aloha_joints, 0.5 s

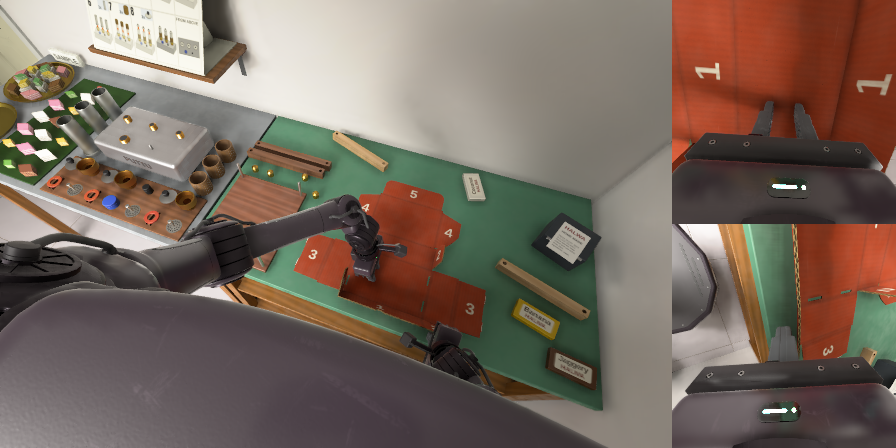R joints -5 41 -60 98 12 -44 -30, 334 -149 34, 46 7 -89, 89 -3 46, 0. L joints 33 12 -56 50 -52 -33 3, 458 41 17, 0 -24 -97, -100 0 0, 30. Torso joints 945. Base. Camera 112 24 841, 48 18 -86, 36 -93 0
[0.569, 0.210, -0.980, 0.872, -0.904, -0.577, 0.051, 0.27, -0.079, 0.723, -1.045, 1.715, 0.206, -0.774, -0.522, 0.00, 0.945, 0.000, 0.000, 0.000]

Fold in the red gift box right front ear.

[0.566, 0.195, -0.991, 0.832, -0.878, -0.557, 0.025, 0.27, 0.009, 0.687, -0.852, 1.598, -0.231, -0.676, -0.312, 0.00, 0.945, 0.000, 0.000, 0.000]
